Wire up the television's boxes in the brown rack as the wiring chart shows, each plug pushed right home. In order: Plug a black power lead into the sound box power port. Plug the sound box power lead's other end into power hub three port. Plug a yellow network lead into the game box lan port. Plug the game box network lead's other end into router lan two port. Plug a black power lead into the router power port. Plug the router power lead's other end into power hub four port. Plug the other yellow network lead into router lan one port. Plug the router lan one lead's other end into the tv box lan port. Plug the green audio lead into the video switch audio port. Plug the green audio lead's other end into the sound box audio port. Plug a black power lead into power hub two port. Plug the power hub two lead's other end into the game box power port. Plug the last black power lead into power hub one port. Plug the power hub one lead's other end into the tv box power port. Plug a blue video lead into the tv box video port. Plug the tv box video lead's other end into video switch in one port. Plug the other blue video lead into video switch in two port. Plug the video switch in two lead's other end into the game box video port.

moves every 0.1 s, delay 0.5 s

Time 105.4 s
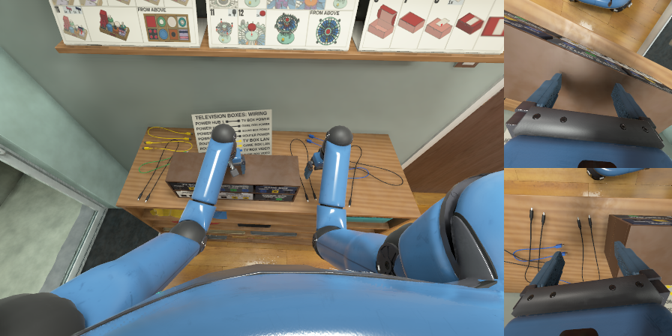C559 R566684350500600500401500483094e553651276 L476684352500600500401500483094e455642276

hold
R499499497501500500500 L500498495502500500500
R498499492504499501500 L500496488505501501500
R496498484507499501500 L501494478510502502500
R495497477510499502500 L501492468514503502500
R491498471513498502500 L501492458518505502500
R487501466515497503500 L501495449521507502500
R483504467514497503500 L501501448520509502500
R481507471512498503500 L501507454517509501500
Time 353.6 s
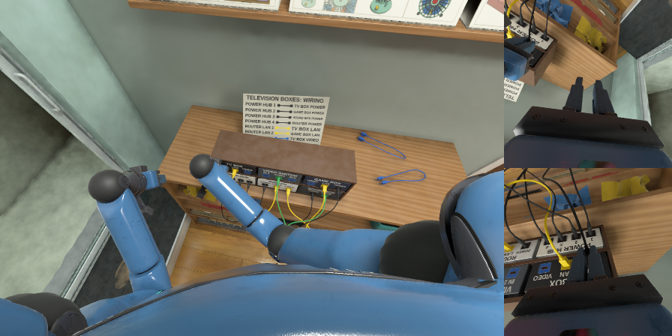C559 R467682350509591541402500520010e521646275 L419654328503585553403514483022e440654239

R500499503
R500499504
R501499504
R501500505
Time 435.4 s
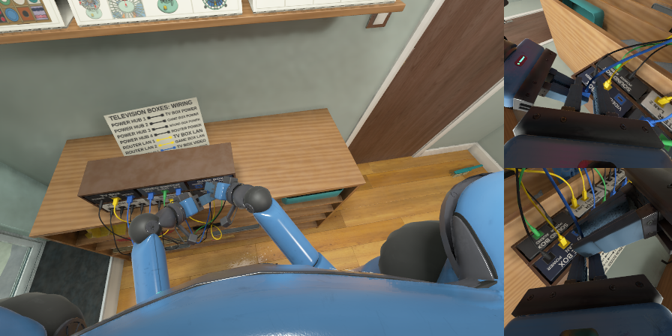C559 R460661326429554545432430477010e554654244 L463664317554557562428569499024e449650205

hold
L500500501
hold
hold
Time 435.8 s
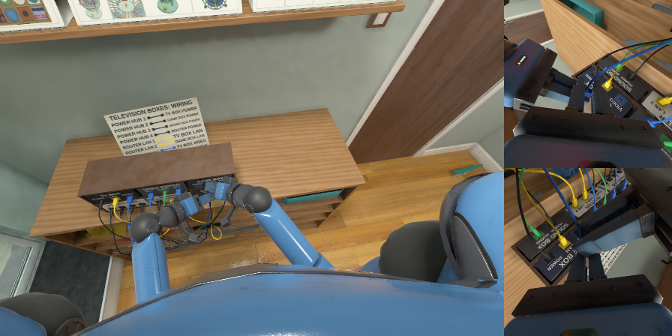C559 R460661326429554545432430477010e554654244 L463663317554557562428570499017e449650206

R500499499500500500515
R500499499500500500514
hold
hold
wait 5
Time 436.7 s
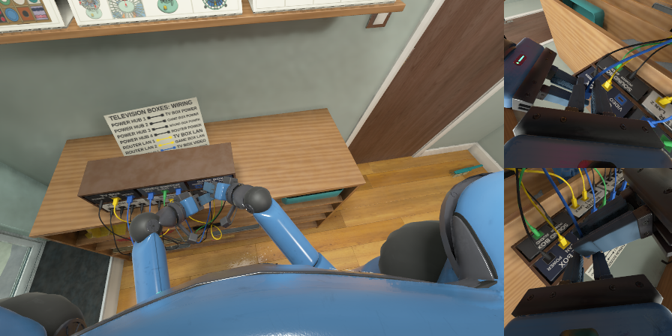C559 R460661325429554545432430477024e555654244 L463664318554557562428569499017e449650206

R501499500
R503497499
R507494497
R512490493
R517487489
R515488490
R507494495
hold
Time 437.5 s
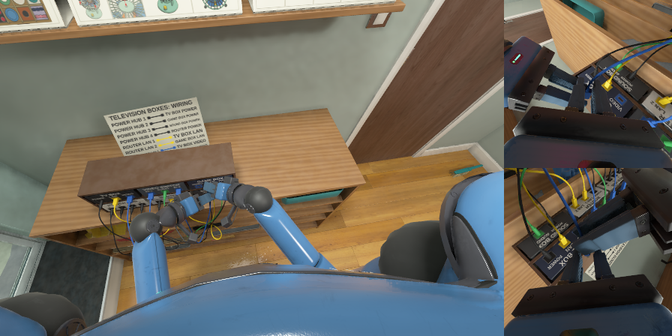C559 R462660325429554545432430477024e555654243 L463664318554557562428569499017e449650206

hold
hold
hold
R511496500500500497526 L500502498499500503500
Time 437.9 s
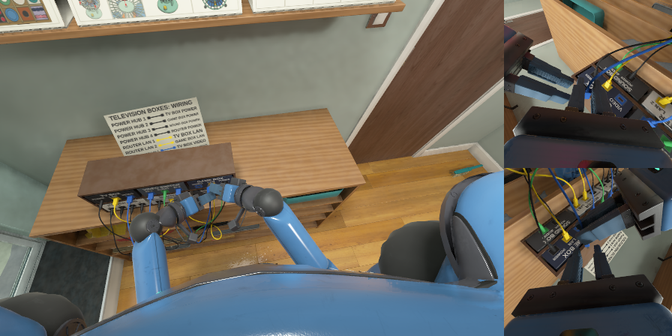C559 R467655321429554545432430477024e558653240 L463664318554557562428569499017e449650206

R523493501501500494500 L498504496497501507500
R536495508502500488500 L494507492494501514500
R545500517502500481500 L489509488492500520500
R553503519500501477500 L482509489491499525500
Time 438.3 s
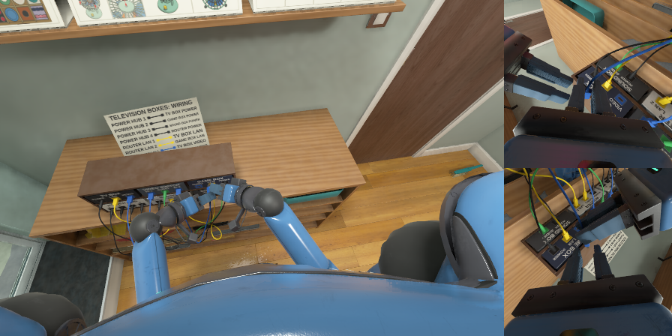C559 R467655321429554545432430477024e558653240 L463664318554557562428569499017e449650206

R558505516499502475500 L477510492491497527500
R560508510499503475500 L477515500490496528500
R558509504499505476500 L480520508489496527500
R546508500499505481500 L485524518492497521500
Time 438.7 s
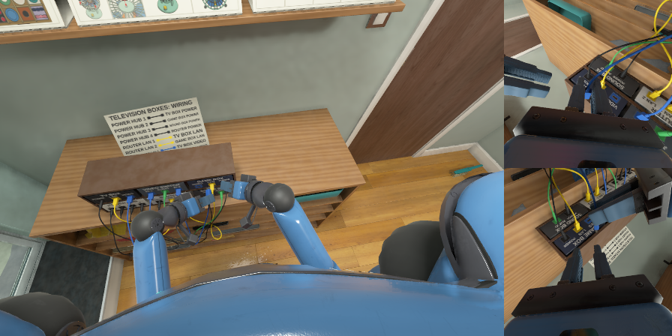C559 R482654325440565546421444476036e556653239 L461667314542571557416554495017e446651206

R531506499499504487500 L489526525495498514500
R516503499 L493523524497499508500
L496517518
L498509509
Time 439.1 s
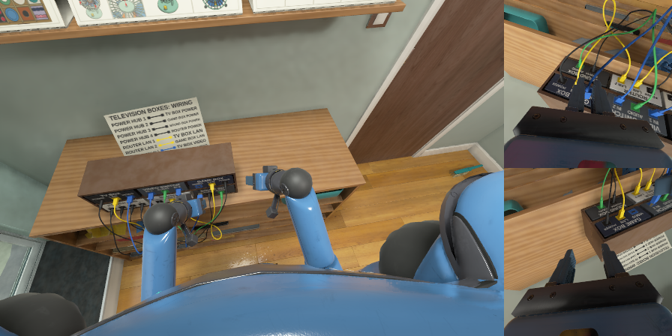C559 R507657329468582547405475480050e553654242 L451673314506589546402514485017e442653214

L499503502
R500500499
hold
hold
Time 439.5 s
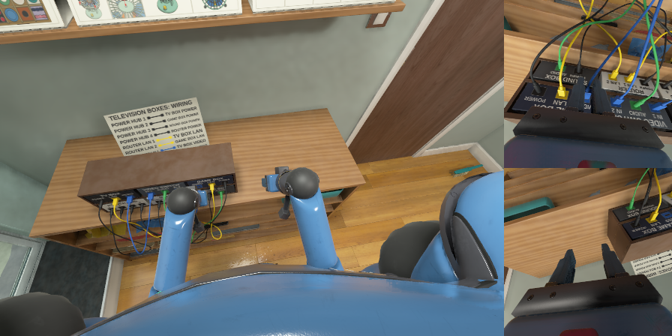C559 R515658329479586547403485483050e553654240 L448683323493591541401500483017e442654224

hold
L500500501
L500499503501500500500
L500499504
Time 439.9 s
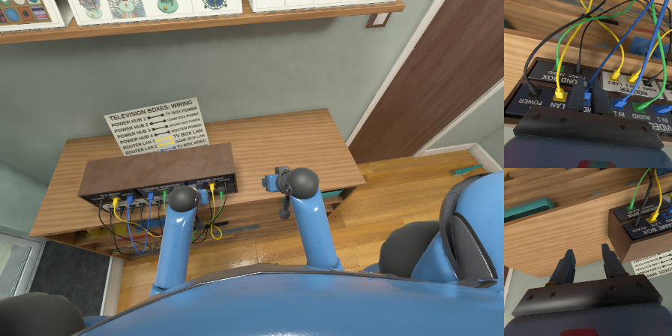C559 R515658329479586547402486483050e553654241 L447684324493591541401500483017e442654224

L499500504
L499500505
L499499505
L499499505
L499500506
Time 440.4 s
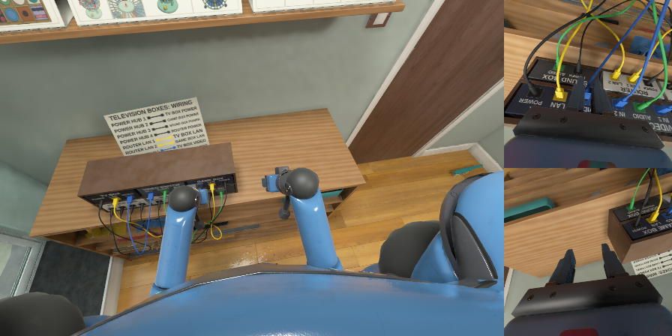C559 R515658329479586547402486483050e553654241 L447684325493591542401500483017e442654225

L499500507
L499500508
L499500508
hold
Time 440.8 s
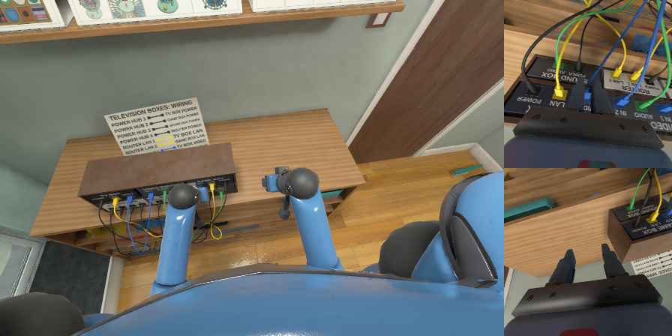C559 R515658329479586547402486483050e553654241 L447684327493591541401500483017e442654227

hold
hold
hold
L500500502501500500514
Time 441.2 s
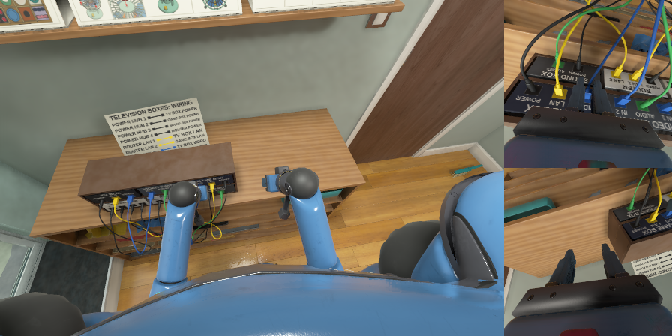C559 R515658329479586547402486483050e553654241 L447684328493591541401500483017e442654229

L500500500501500500513
L500500499
hold
hold
L501498498
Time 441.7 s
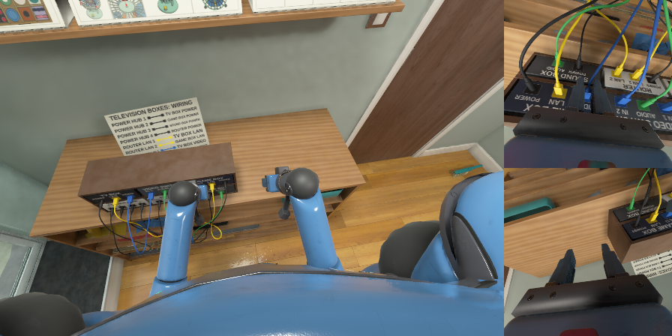C559 R515658329479586547402486483050e553654241 L447684328493591541401500483017e442654228

L501491494
L501481490500500500520
L498470487501500500500
L492462485
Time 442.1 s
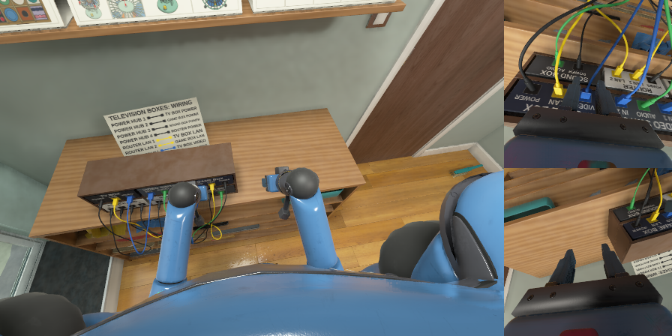C559 R515658329479586547402486483050e553654241 L447684328493591542401500483030e442654227

L480458486502500501500
L468459490504500501500
L457468492503499501500
L452479492502499501500
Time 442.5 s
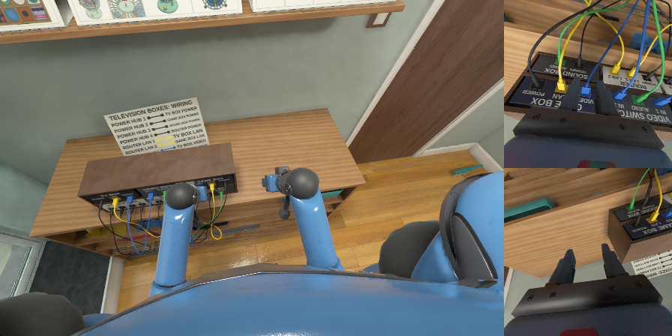C559 R515658329479586547402486483050e553654241 L447676324493590543401501483037e442654226

L454487492
L460491492501500501500
L469493493
L478496494
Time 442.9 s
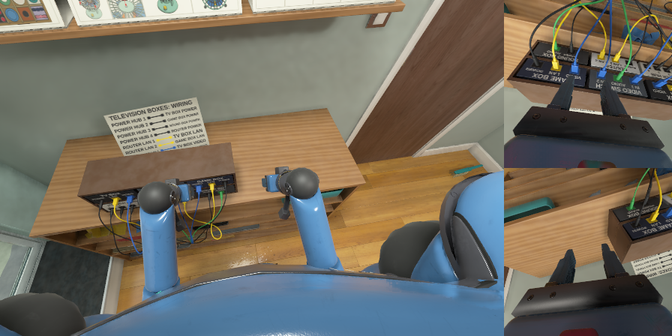C559 R515658329479586547402486483050e553654241 L434659319492588546401500483050e443654227

L488498496
hold
hold
L500500500501500500500
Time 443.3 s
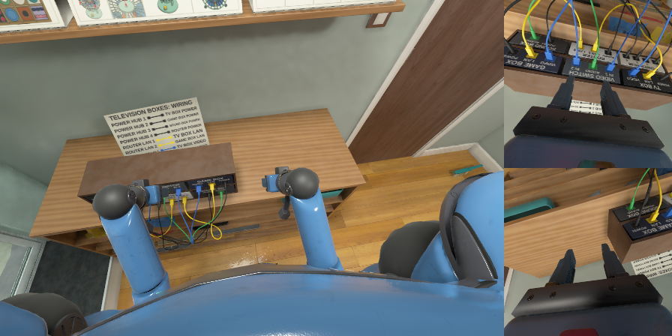C559 R515658329479586547402486483050e553654241 L417655315492587548401500483050e444654229

hold
hold
hold
hold
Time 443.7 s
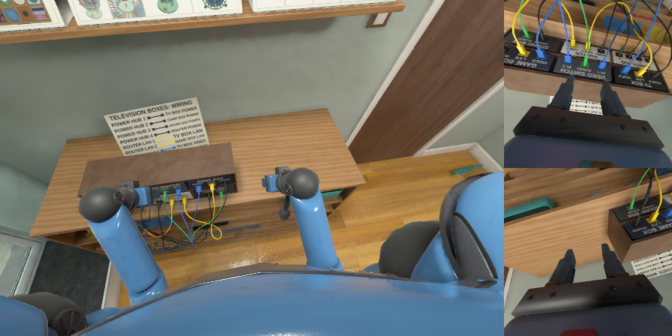C559 R515658329479586547402486483050e553654241 L414654314492587548401500483050e444654230

hold
hold
hold
hold
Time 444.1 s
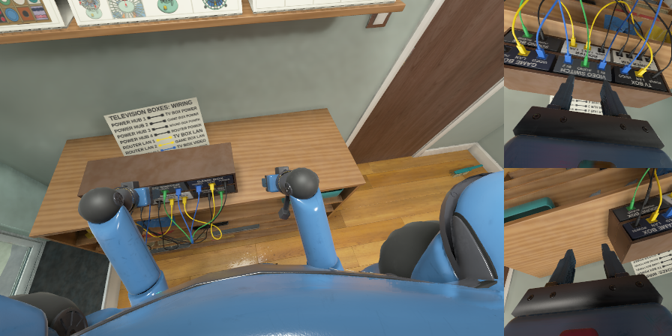C559 R515658329479586547402486483050e553654241 L414654314492587549401500483050e444654230

hold
hold
hold
hold
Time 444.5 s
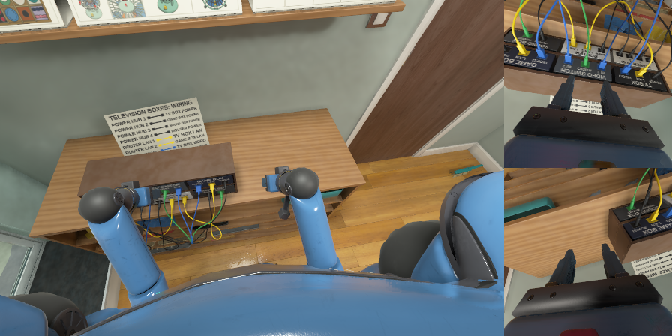C559 R515658329479586547402486483050e553654241 L414654314492587549401500483050e444654229

hold
hold
hold
hold
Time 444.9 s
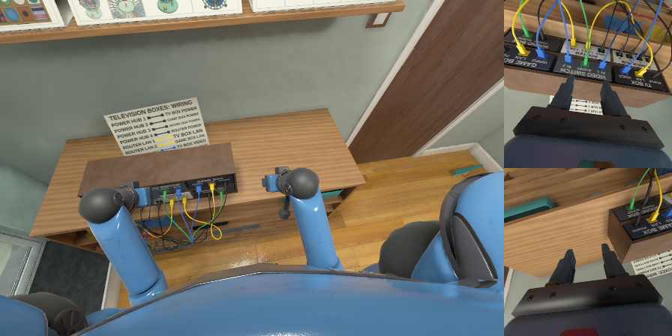C559 R515658329479586547402486483050e553654241 L414654314492587549401500483050e444654229

done
